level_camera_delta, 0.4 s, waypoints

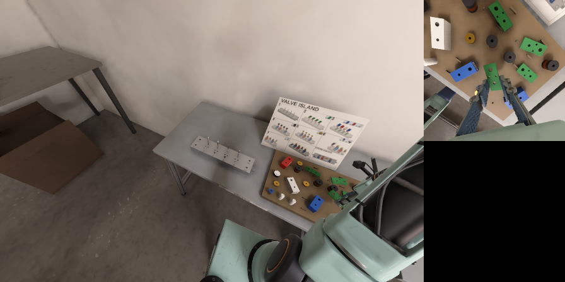R 562 626 193, 0 100 1, 89 0 46, 30. Base. Head 24 50. Camera 694, 0 77 64, 100 0 0

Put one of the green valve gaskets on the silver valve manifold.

R491500519500465499492 B500500500
